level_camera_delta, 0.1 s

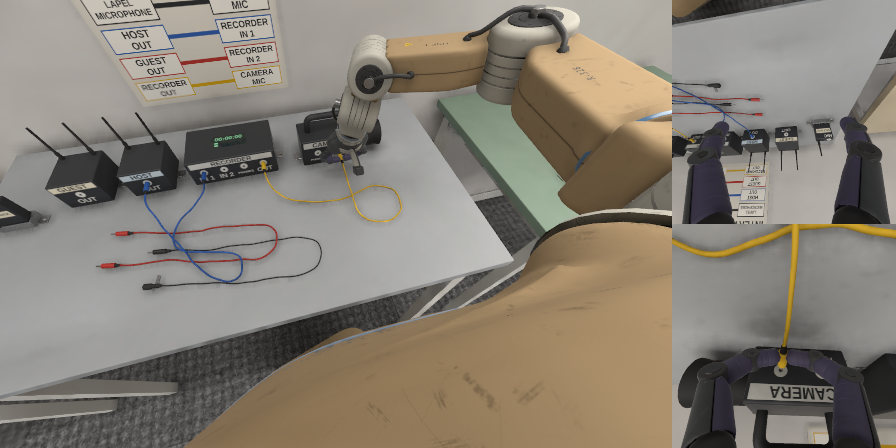R 14 488 516, -12 90 42, -96 0 -28, 5, tips 0 -12 130, 0 10 131. L -558 326 63, -8 87 49, -99 0 -16, 126, tips 0 75 146, 0 -74 147. Base. Head -29 57. Camera 524, 0 84 54, 100 0 0

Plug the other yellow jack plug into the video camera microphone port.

R500500504500500500495t500508495i500487492 L500500500500500500500 B500500500
